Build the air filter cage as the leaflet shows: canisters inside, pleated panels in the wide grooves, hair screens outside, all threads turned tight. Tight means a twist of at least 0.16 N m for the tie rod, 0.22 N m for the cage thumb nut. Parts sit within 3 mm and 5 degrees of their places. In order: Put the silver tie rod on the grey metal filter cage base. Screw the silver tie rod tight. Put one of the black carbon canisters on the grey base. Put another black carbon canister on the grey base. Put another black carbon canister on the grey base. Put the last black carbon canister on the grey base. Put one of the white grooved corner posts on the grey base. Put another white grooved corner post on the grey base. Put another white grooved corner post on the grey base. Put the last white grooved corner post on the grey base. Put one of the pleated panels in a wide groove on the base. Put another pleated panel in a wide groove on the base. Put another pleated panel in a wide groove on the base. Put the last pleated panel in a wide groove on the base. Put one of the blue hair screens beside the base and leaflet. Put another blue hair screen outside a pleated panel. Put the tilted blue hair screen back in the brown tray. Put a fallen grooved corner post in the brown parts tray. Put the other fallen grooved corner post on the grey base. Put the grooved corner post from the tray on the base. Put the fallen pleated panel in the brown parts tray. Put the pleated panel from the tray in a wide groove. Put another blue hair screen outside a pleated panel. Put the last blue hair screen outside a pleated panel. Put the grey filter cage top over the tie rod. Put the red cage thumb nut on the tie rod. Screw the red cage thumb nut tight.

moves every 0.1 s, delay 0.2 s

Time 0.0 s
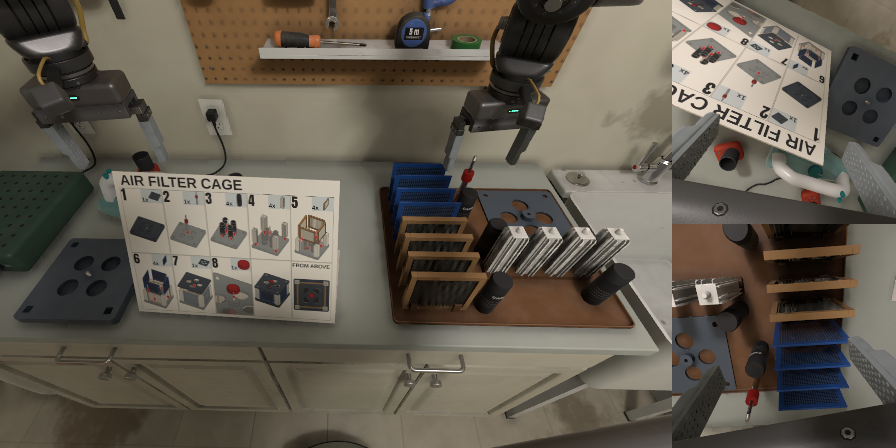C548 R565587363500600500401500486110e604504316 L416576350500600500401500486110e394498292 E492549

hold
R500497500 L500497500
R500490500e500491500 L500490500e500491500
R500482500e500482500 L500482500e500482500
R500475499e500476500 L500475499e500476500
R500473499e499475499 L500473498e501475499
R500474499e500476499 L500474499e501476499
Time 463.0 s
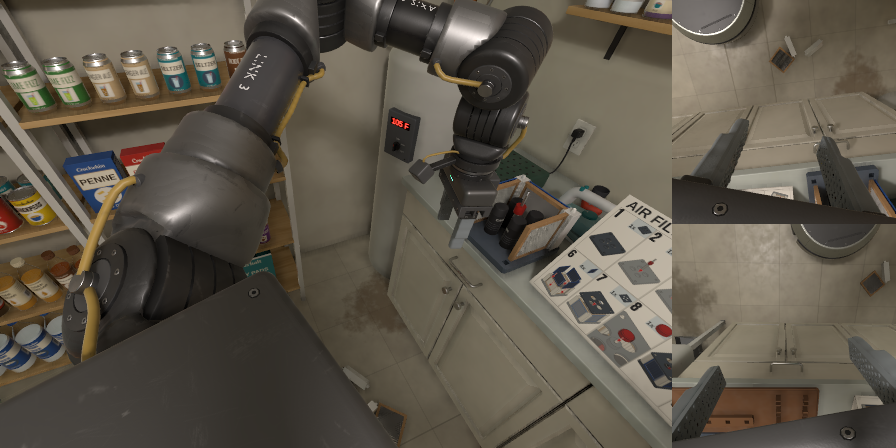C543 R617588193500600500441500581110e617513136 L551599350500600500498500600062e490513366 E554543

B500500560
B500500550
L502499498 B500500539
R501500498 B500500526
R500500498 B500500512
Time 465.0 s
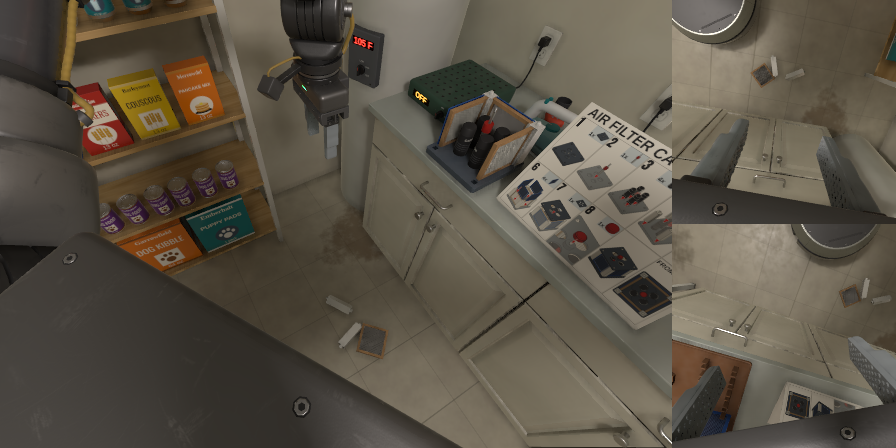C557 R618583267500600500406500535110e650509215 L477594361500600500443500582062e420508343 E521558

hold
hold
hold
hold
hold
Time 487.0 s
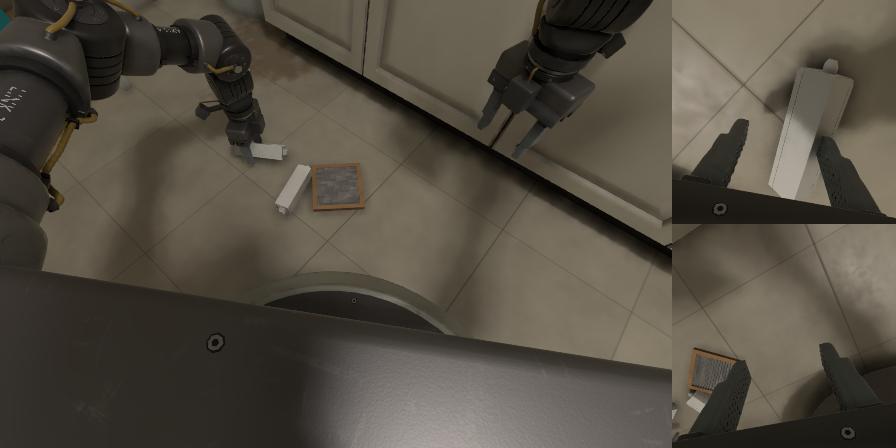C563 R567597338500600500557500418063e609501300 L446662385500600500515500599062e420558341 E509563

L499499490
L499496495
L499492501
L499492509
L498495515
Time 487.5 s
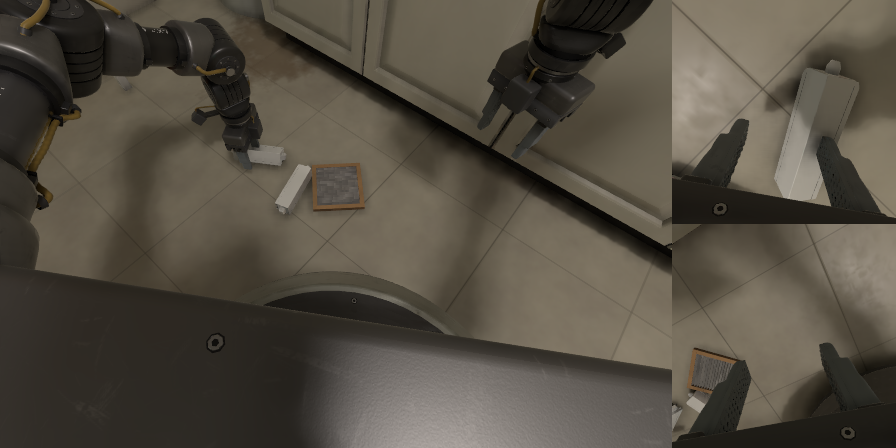C563 R567597338500600500557500418063e609501300 L446660382500600500515500599062e416556341 E509563

L498498517499500500500
L498498516
L499499510
hold
hold
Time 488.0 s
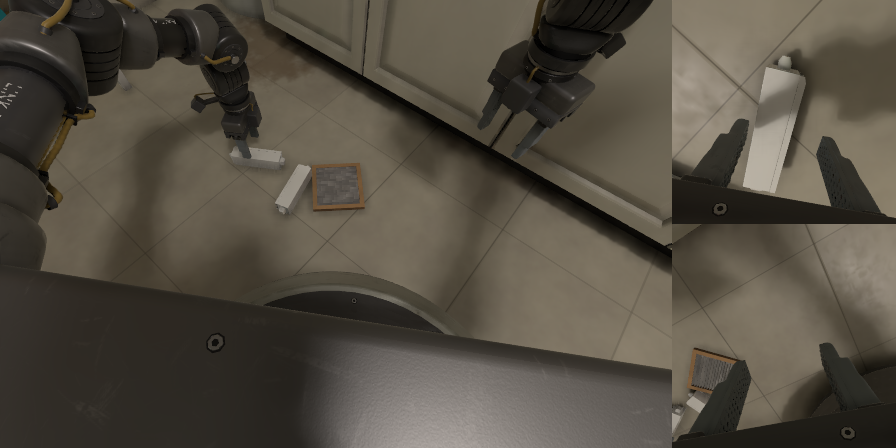C563 R567597338500600500557500418063e609501300 L445659389500600499515501599062e422557342 E509563

hold
L498504494501500500488e492496498
L496510489
L496518490501501500500
L499523495
L500521499
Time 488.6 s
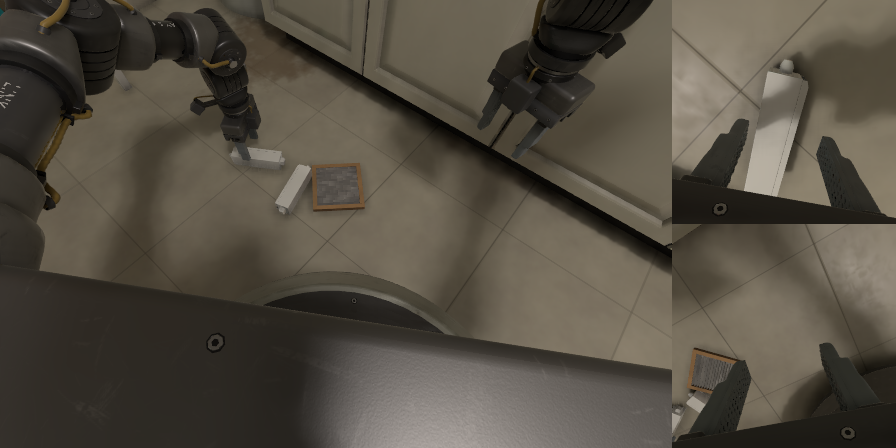C563 R567597338500600500557500418063e609501300 L444661387500600500515500599051e419558341 E509563

L500516500
L500508501
hold
hold
L500499500500500500474
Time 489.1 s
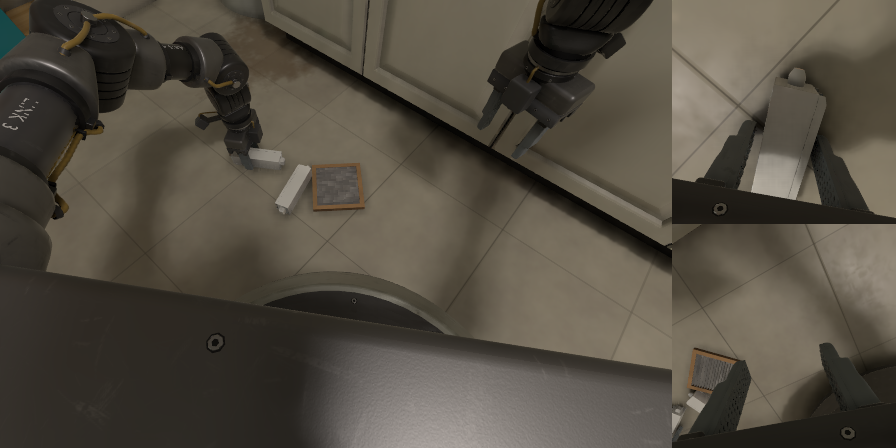C563 R567597338500600500557500418063e609501300 L444670386500600500516500599050e421563341 E509563

hold
hold
hold
hold
hold
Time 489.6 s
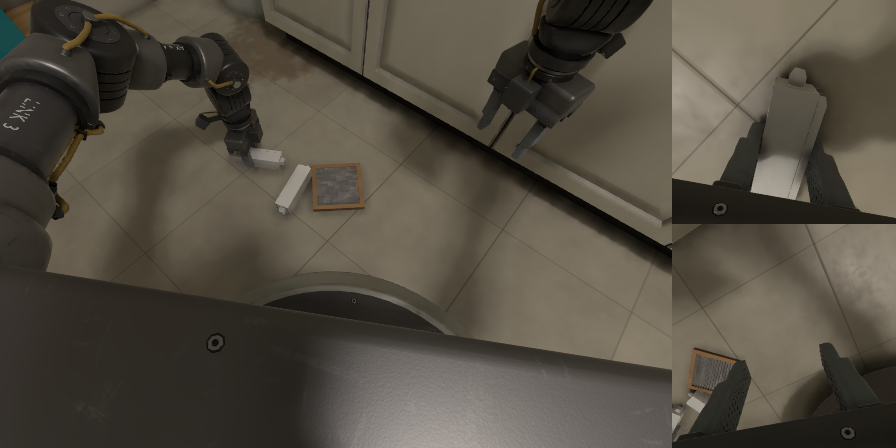C563 R567597338500600500557500418063e609501300 L444669386500600500516500599035e421563341 E509563

L500489500
L500477500
L499464499
L499458497
L498454493
L498454489
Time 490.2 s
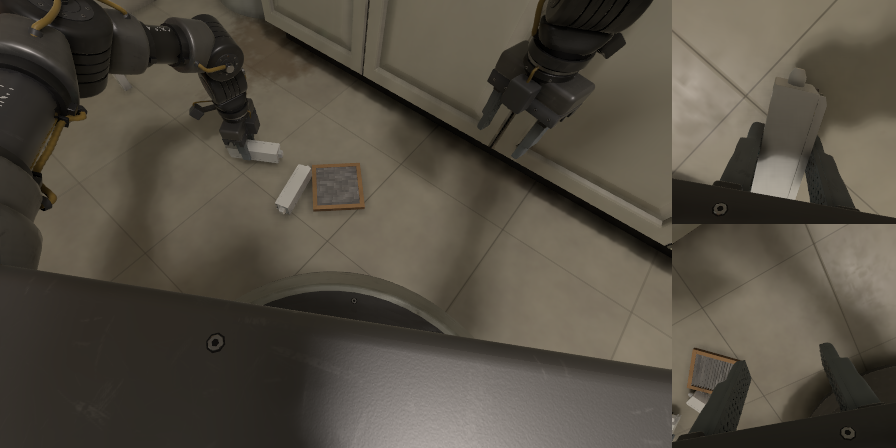C563 R567597338500600500557500418063e609501300 L443657386500600501516499599035e416554341 E509563

L495452481e473464492
L494450474e469460488
L492449467
L492450464
L491451463
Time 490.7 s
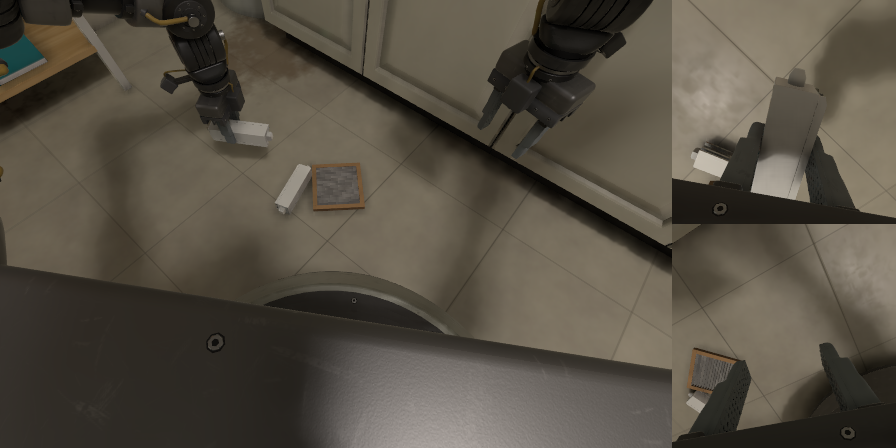C563 R567596338500600500557500418063e609501300 L441632375500600501516499599035e402536336 E509563

L491452463
L491452463e477463477
L492452464e480459475
L492453465e482463475
L493458467e485466475
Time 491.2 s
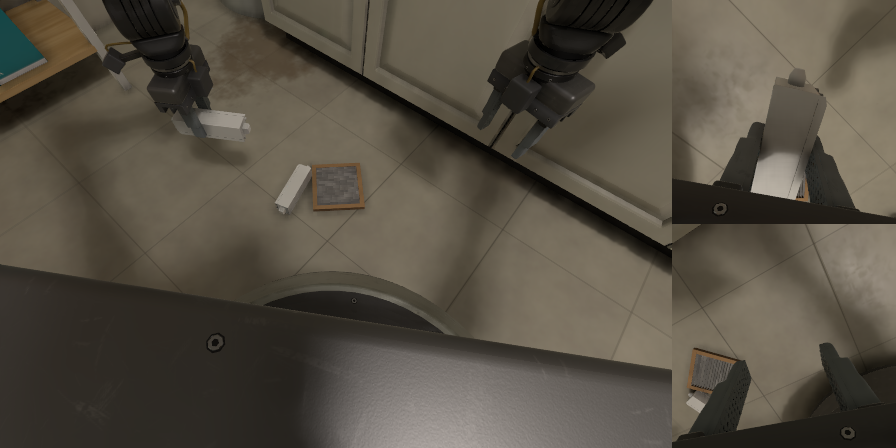C563 R567596338500600500557500418063e609501300 L437607357500600501516499599035e388518325 E509563

L494468475e490473479
L496478483e493482485
L498489491
hold
hold
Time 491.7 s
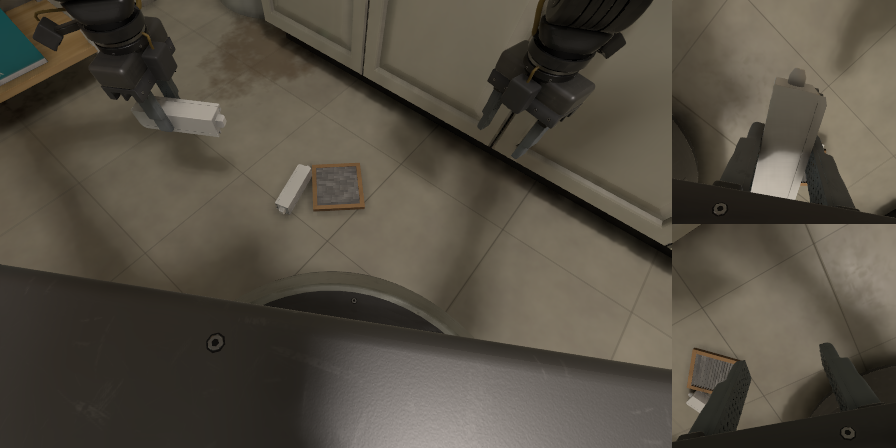C563 R567596338500600500557500418063e609501300 L434593345500600501516499599035e383507316 E509563

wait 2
B500500503
B500500513
B500500527
L499500499500499499500 B500500540
R499500501 B500500551
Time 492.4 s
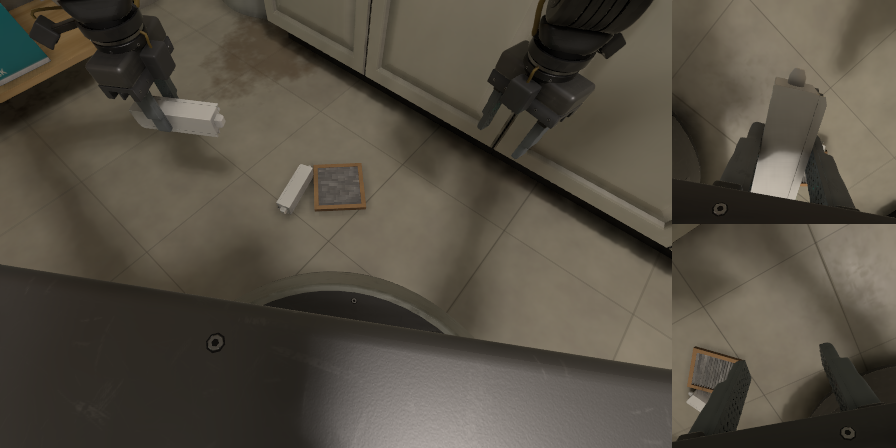C563 R567597338500600500557500418063e608501302 L434593345500600500516500599035e382507314 E509563

B500500561
R499500500 B500500568
B500500573
R499499500 B500500574
B500500572
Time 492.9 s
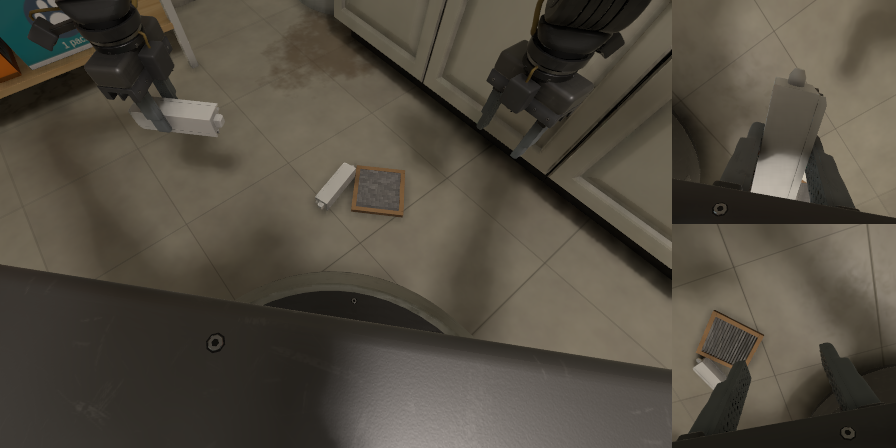C563 R567597338500600500557500418063e607501303 L434593345501600500515500599035e380507312 E509563

B500500569
B500500562
B500500554
R501500500 B500500542
B500500529
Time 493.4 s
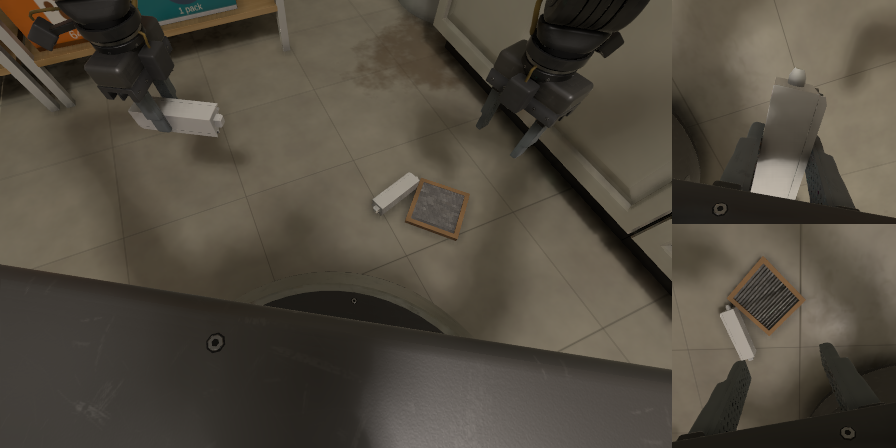C563 R566596338500600500557500418063e608501302 L434593345501600500515500599035e381507313 E509563

R501500499 B500500516
R501500499 L501500501
hold
hold
hold
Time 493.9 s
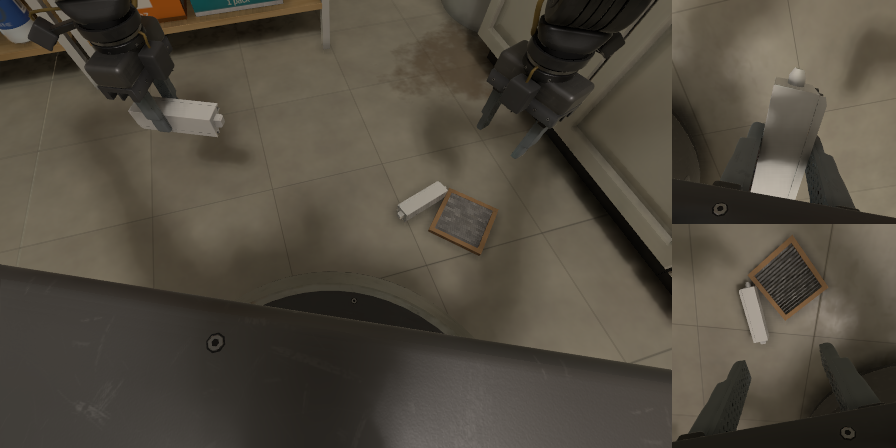C563 R567596338500600500557500418063e609501300 L434593345501600500515500599035e383507316 E509563

R499511505500500500494
R499524511
R498540518
R498550523
R497558526500501500500
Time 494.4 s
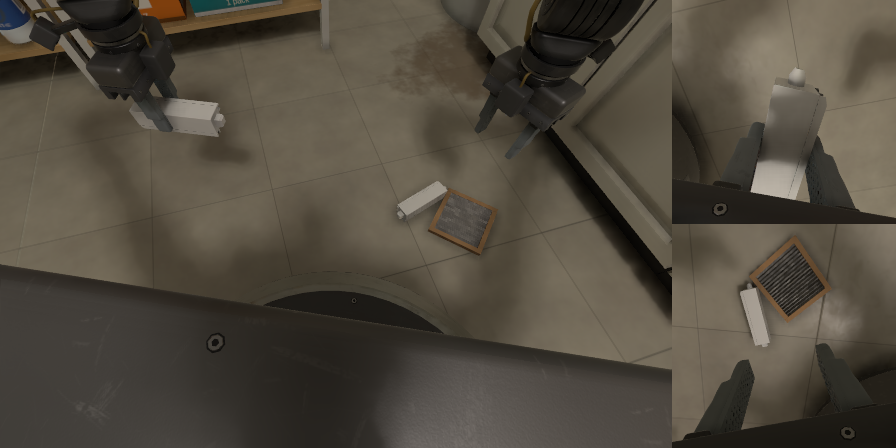C563 R567603341500600500557500418057e607507305 L434593345501600500515500599035e383507316 E509563

R497559527e488552524
R497557526501501500500e487549520
R498553524
R497540520e488535511
R498528514e495529506
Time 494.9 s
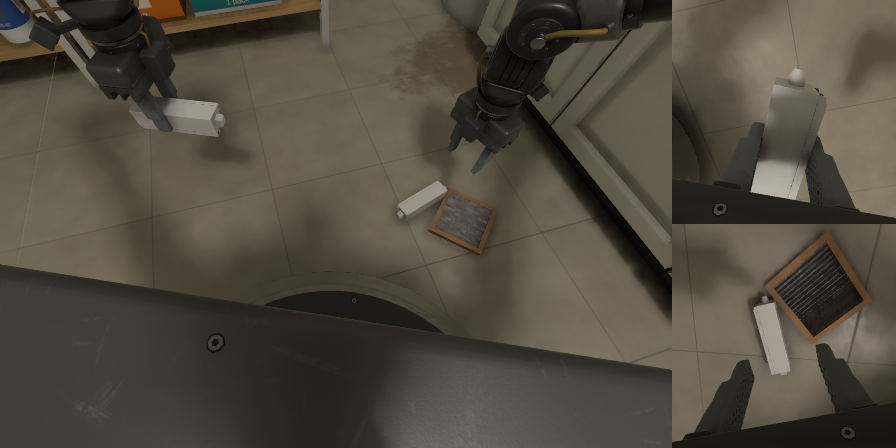C563 R565631353500600499556499417057e600531316 L434593345500600500515500599035e382507316 E509563

R499514507e500517502
hold
hold
hold
hold
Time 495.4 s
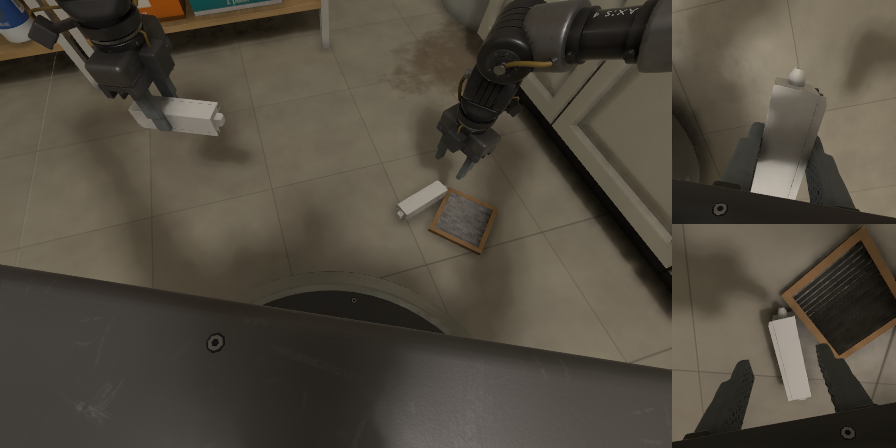C563 R564641358500600500556500417057e598539318 L434592345501600500515500599035e383507315 E509563

R496508498500500500490
R491517494
R487524491
R486525491500501500500
R485527491
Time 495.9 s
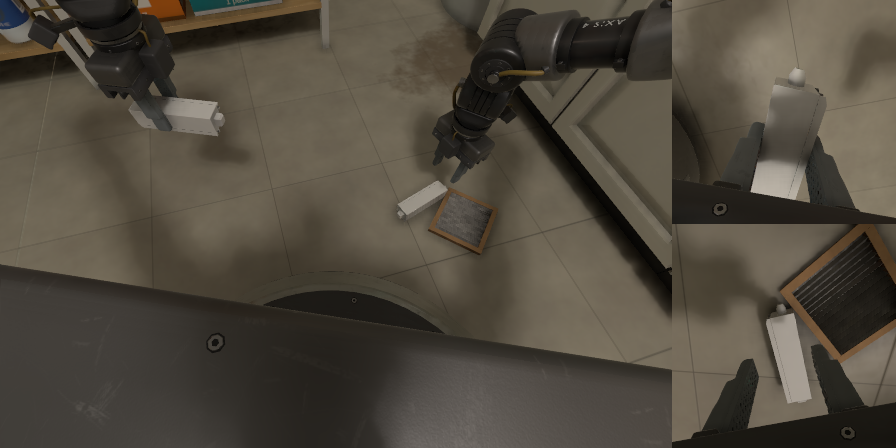C563 R562647356500600500555500417047e597543319 L434592345501600500515500599035e383507315 E509563

R486527491
R489527493
R494526496501500500500
R498526498
R500524500
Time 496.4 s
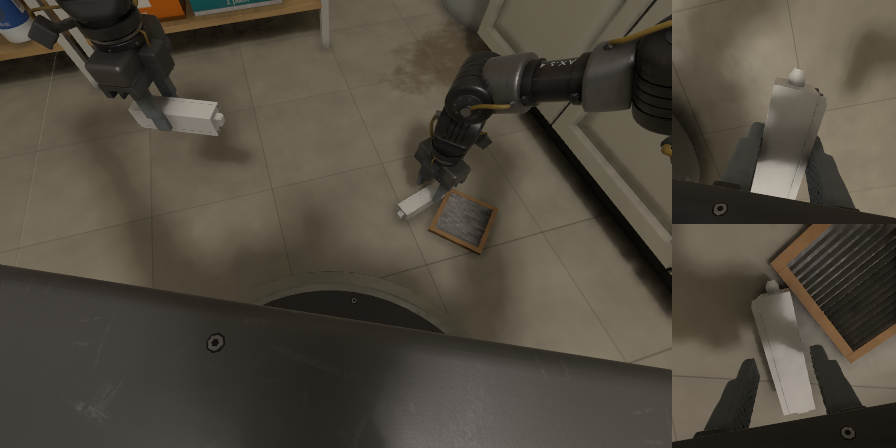C563 R556660353500600500555500416047e592554320 L434592345501600500515500599035e383507315 E509563

R500518500
R499512500
R499506500
hold
hold
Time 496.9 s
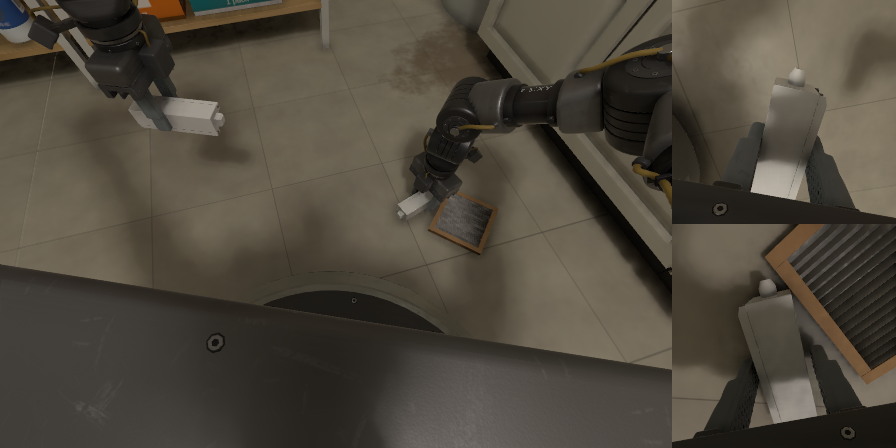C563 R555669352500600500555500416047e590560320 L434592345501600500515500599035e383507315 E509563

R501500500500500500477
hold
hold
hold
hold
hold
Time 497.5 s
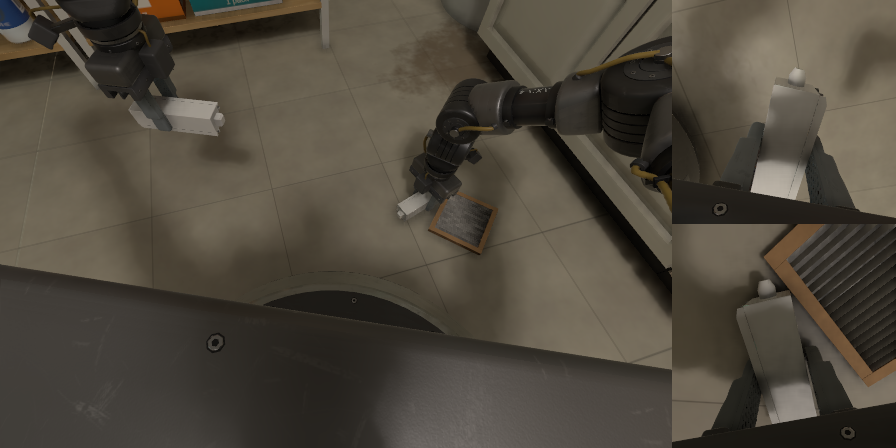C563 R556669352500600500555500416036e590560320 L434592345501600500515500599035e383507315 E509563

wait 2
R500487500e500487502
R500473500
R501460500
R502456497
R504450495
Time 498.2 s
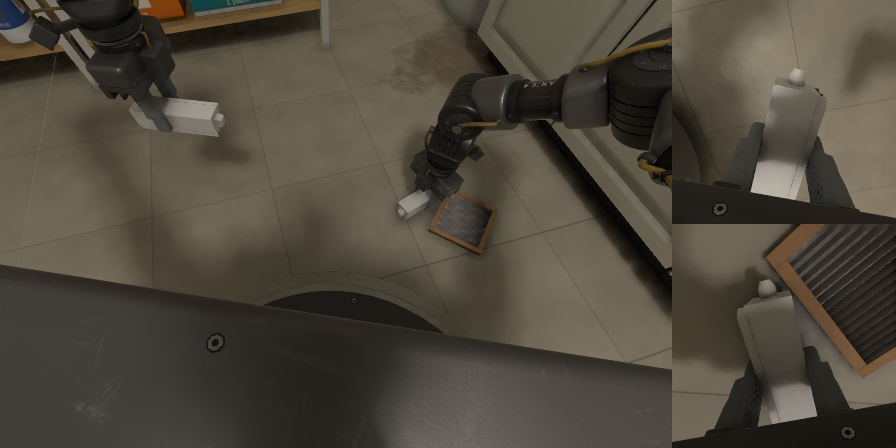C563 R556663353500600501555501416036e592553320 L434593345501600500515500599035e383507316 E509563

R507449491
R512446486
R517443481e527457484
R520442477e527455480
R521442475e528455476
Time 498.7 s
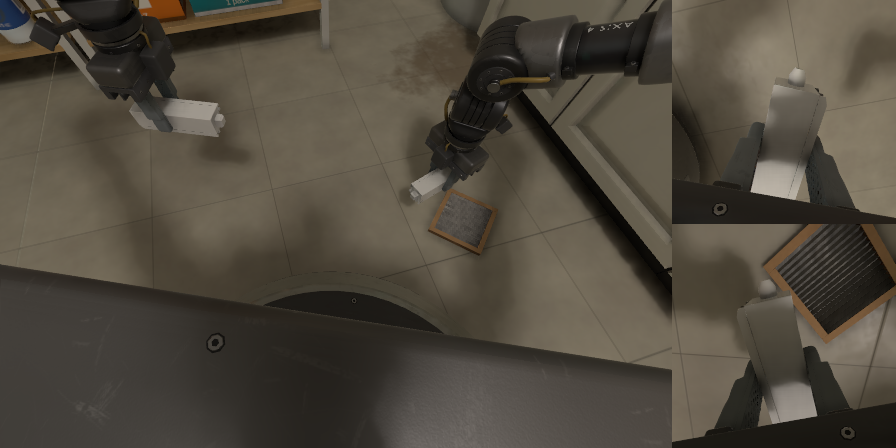C563 R559637348500600501555501416036e604534315 L434593345501600500515500599035e383507316 E509563

R521442475e529458472
R521443475e526461470
R521445476e523464469
R519449478e520467469
R515460482
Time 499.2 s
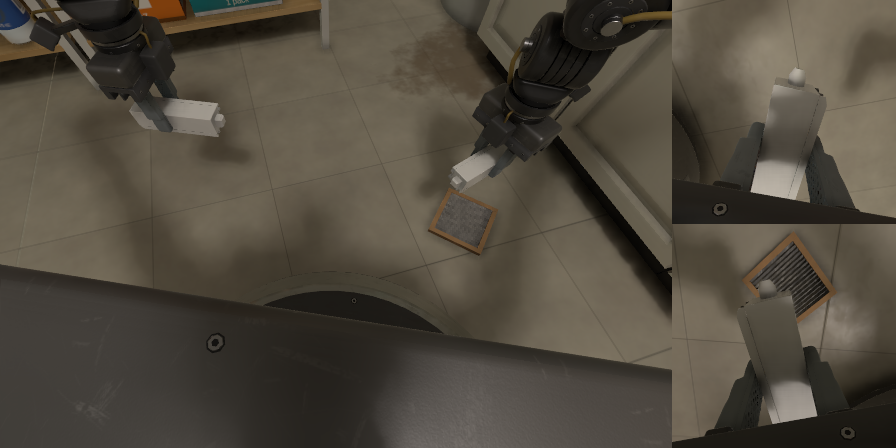C563 R570607335500600501555501416036e618512301 L434593345501600500515500599035e383507316 E509563

R510472488
R505486494
R502495498499500500500
hold
hold
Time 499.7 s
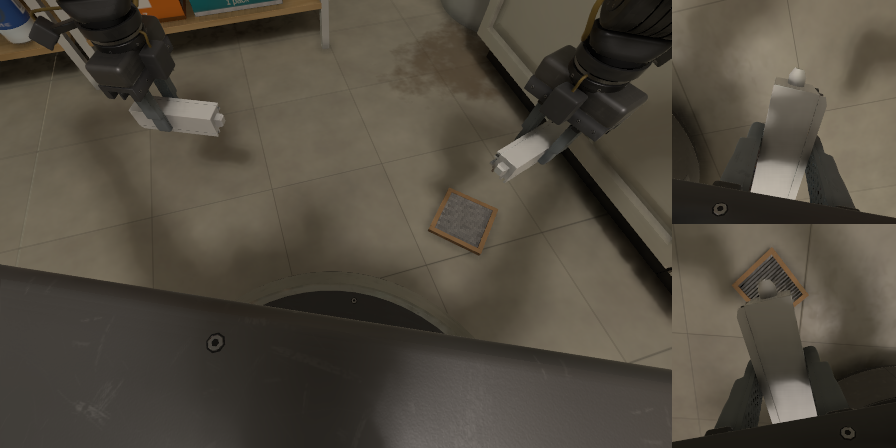C563 R576592329500600500555500416035e622505293 L434593345501600500515500599035e383507316 E509563

hold
R500499500 L500499500
R500496500e500495500 L500496500e500496500
R500492500e500491500 L500491500e500491500
R500487500e500487500 L500487500e500487500
R500483500e500483500 L500483500e500483500
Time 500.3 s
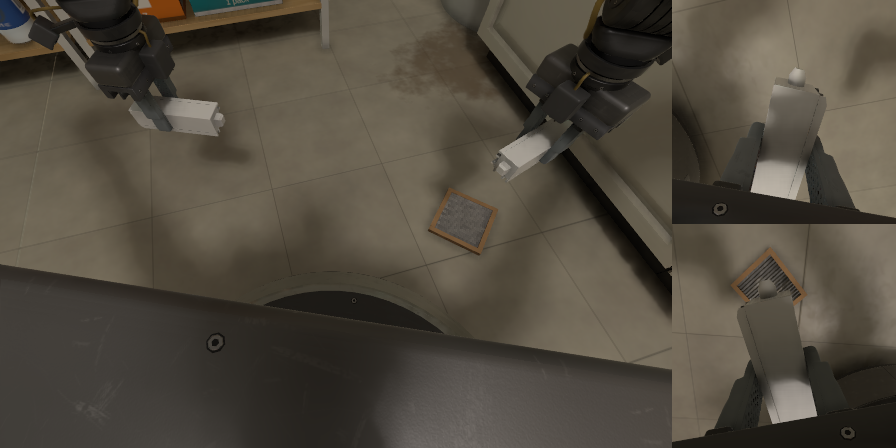C563 R576592329500600500555500416035e622504293 L434593345501600500515500599035e383506315 E509563

R500478500e500479500 L500478500e500479500
R500475499e500476499 L500475500e500477499
R500473499e500476498 L500473499e500476498
R500475500e500477499 L499475499e500478499
R500477500e500478500 L500477500e500478500
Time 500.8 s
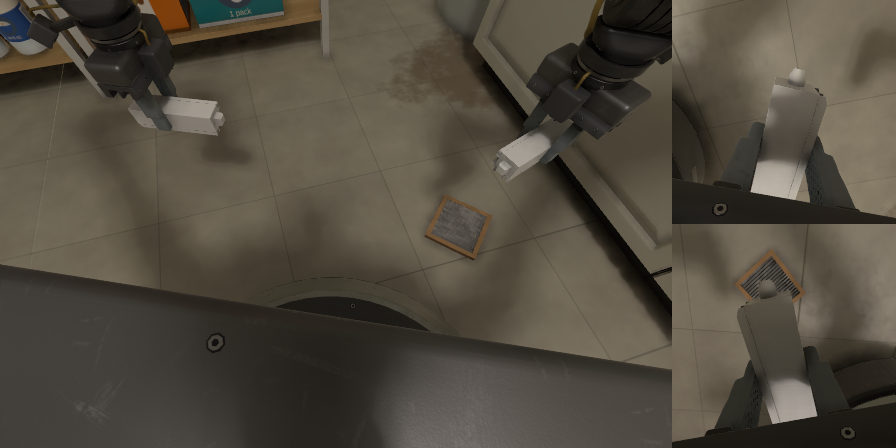C563 R576591329500600500555500416036e622503292 L434592345501600500515500599035e382505315 E509563

R500478500e500478500 L500478500e500478500
R500479500e500479501 L500479500e500479500
R500479500e500479500 L500479500e500479500
R500479500e500479500 L500480500e500479500
R500478500e500478500 L500478500e500478500
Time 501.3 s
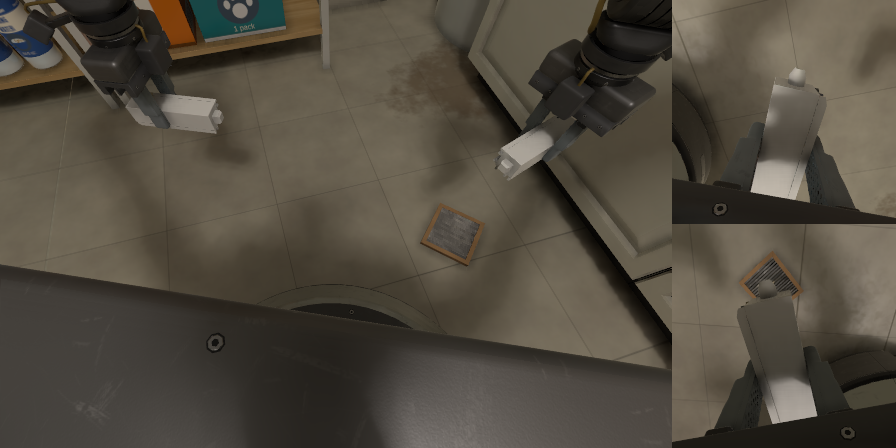C563 R576591329500600500555500416035e622503292 L434591345501600500515500599035e382505315 E509563

R500477500e500477500 L500476500e500477500
R500477500e500477500 L500477500e500477500
R500477500e500478500 L500477500e500478500
R500478500e500478500 L500478500e500478500
R500479500e500478500 L500478500e500478500
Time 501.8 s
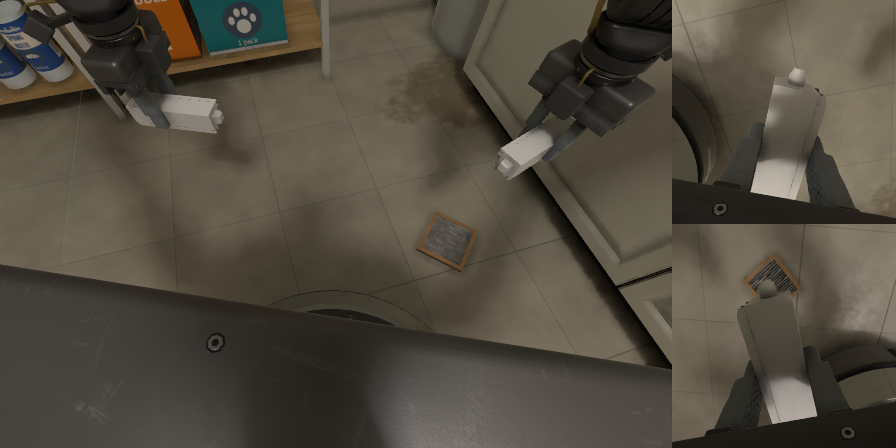C563 R576591329500600500555500416035e622503292 L434591345501600500515500599035e382505315 E509563

R500478500e500478500 L500478500e500478500
R500478500e500478500 L500478500e500478500
R500477500e500478500 L500477500e500478500
R500479500e500479500 L500479500e500479500
R500479500e500479500 L500479500e500479500
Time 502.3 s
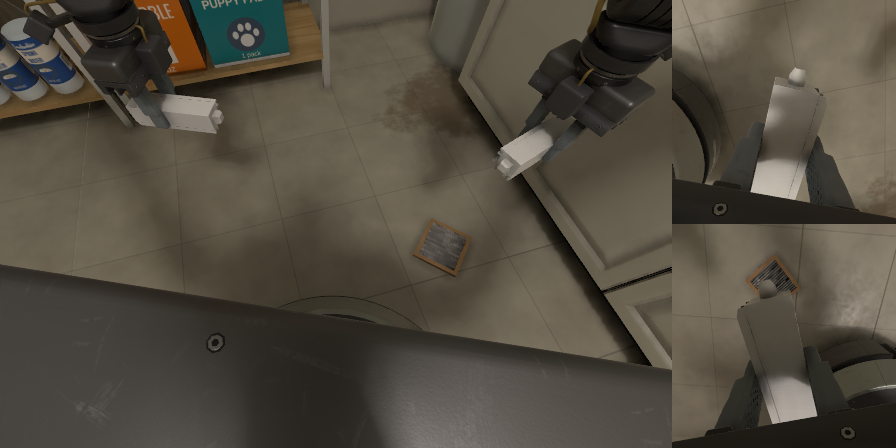C563 R576591329500600500555500416035e622503292 L434591345501600500515500599035e382505315 E509563

R500478500e500478500 L500479500e500479500
R500478500e500478500 L500478500e500478500
R500479499e500479500 L500479500e500479500
R500479499e500479500 L500479500e500479500
R500479500e500479500 L500479499e500479500
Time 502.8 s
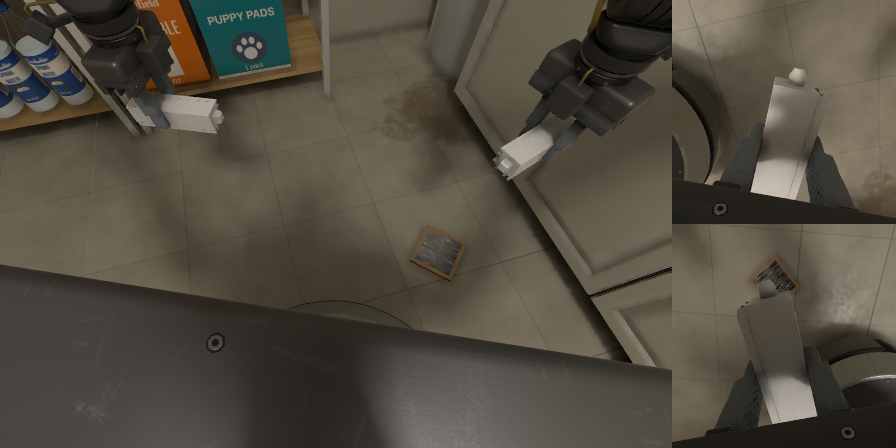C563 R576591329500600500555500416035e622503292 L434591345501600500515500599035e382505315 E509563

R500478500e500479500 L500479499e500479500
R500479500e500479500 L500479500e500479500
R500479500e500479500 L500479500e500479500
R500482500e500481501 L500481500e500481501
R500486500e500483502 L500485500e500483502
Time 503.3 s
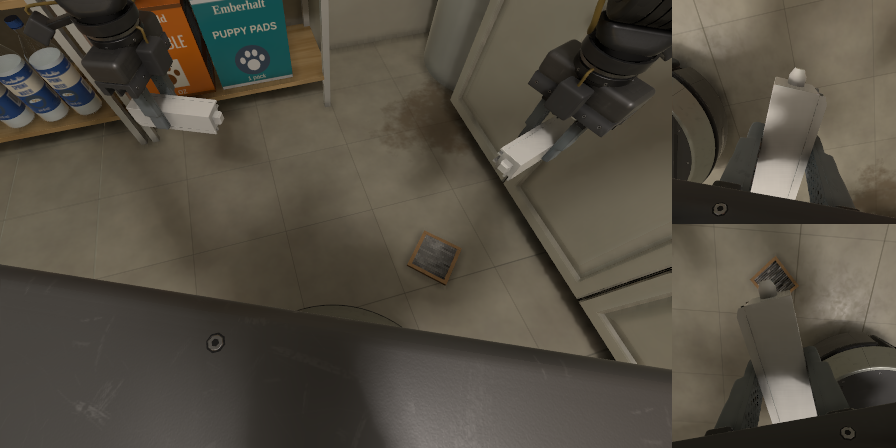C563 R576591329500600500555500416035e622503292 L434591345501600500515500599035e382505315 E509563

R500490500e500488502 L500491500e500488502
L500495500
hold
hold
hold
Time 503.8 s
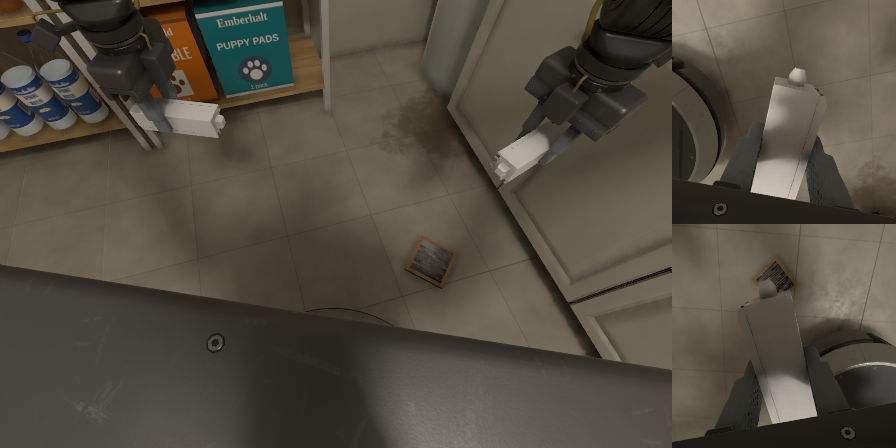C563 R576593329500600500555500416035e622505293 L434593345500600500515500599035e382507316 E509563

hold
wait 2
R500496500 L500497499
R500492500e500492500 L500493499e500493500
R500488499e500487500 L500488500e500487500
R500484499e500483501 L500483500e500483501
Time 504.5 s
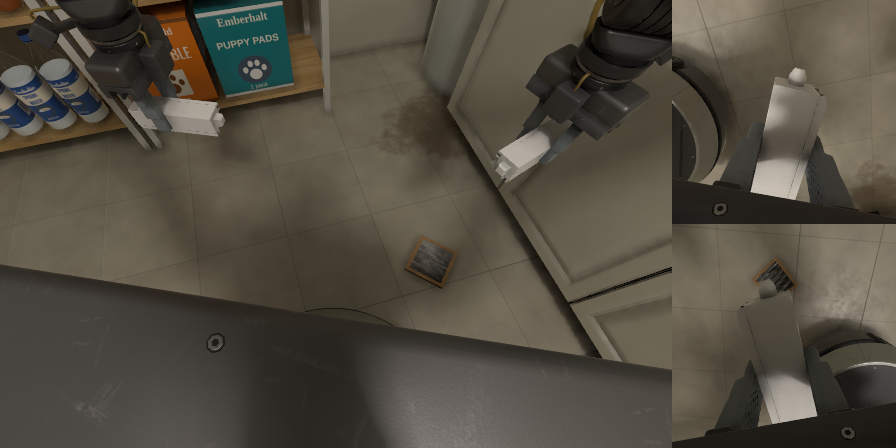C563 R576592329500600500555500416035e622505293 L434592345501600500515500599035e382507315 E509563

R500480500e500481500 L500480500e500480500
R500475500e500477499 L500476500e500477499
R500472500e500475498 L500472500e500475498
R500473500e500476499 L500473500e500476499
R500475500e500476499 L500475500e500477500
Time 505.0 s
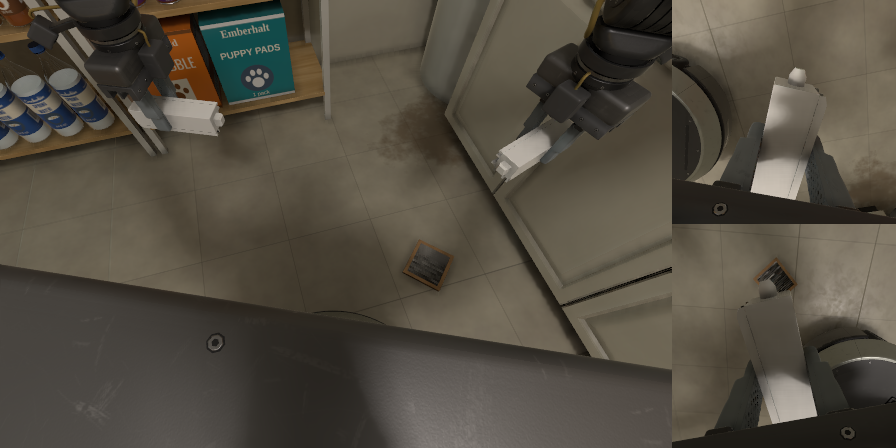C563 R576591329500600500555500416036e622504292 L434592345501600500515500599035e382507315 E509563

R500477500e500477500 L500477500e500478500
R500478499e500478500 L500478500e500478500
R499477499e500478500 L500477500e500478500
R500478500e500478500 L500478500e500478500
R500478500e500478500 L500478499e500478500
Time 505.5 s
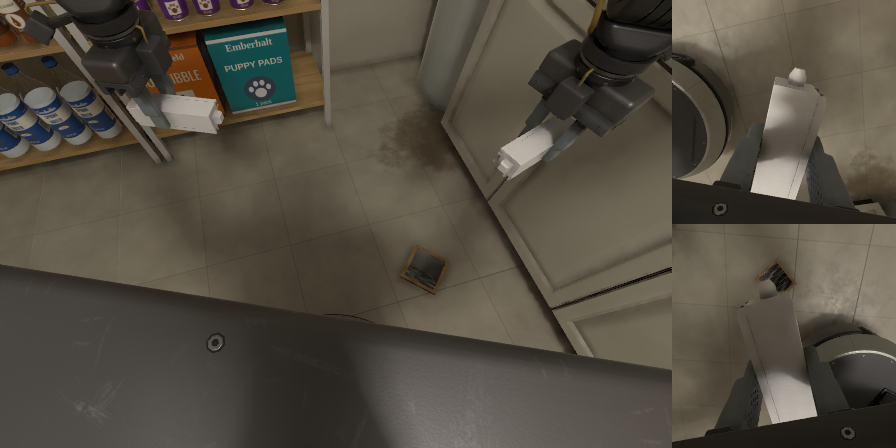C563 R576591329500600500555500416036e622504292 L434591345501600500515500599035e382506315 E509563

R500479500e500478500 L500479499e500478500
R500477500e500477500 L500477500e500477500
R500478500e500478500 L500478500e500478500
R500478500e500479500 L500478500e500479500
R500480500e500480500 L500479500e500480500
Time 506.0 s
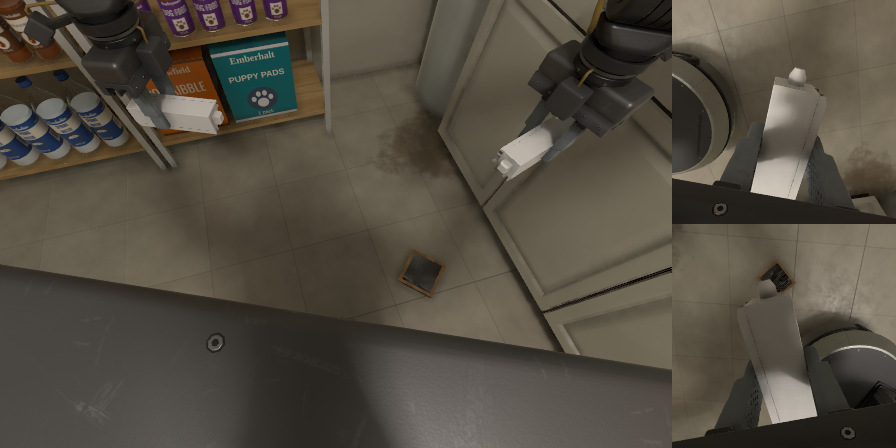C563 R576591329500600500555500416036e622504292 L434591345501600500515500599035e382506315 E509563

R500479500e500479500 L500479500e500479500
R500478500e500478500 L500478500e500478500
R500476500e500477500 L500477500e500477500
R500476499e500477500 L500476500e500477500
R500477499e500477500 L500477499e500477500
